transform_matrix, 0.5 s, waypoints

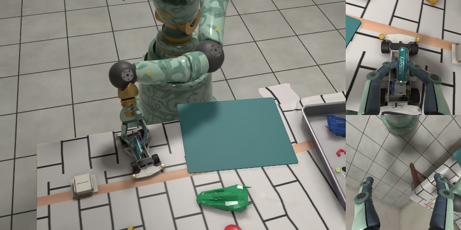R 357 21 1006, 0 0 -100, 0 100 0, 83, tips 0 -50 96, 0 49 97. L 584 289 796, 39 52 -76, 85 -52 8, 8, tips 0 9 96, 0 -10 96. Camera 955 650 1534, -52 -36 -77, -59 81 2
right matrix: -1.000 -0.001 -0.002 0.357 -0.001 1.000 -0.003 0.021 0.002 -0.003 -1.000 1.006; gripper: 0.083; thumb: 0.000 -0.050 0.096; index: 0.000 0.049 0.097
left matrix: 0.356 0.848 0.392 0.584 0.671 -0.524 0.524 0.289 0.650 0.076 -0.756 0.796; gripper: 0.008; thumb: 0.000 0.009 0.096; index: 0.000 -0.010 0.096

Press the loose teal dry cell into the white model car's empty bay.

right matrix: -1.000 -0.001 -0.001 0.357 -0.001 1.000 -0.002 0.021 0.001 -0.002 -1.000 1.006
left matrix: 0.337 0.862 0.380 0.573 0.686 -0.501 0.527 0.297 0.645 0.083 -0.760 0.791; gripper: 0.000; thumb: 0.000 -0.011 0.083; index: 0.000 0.018 0.077
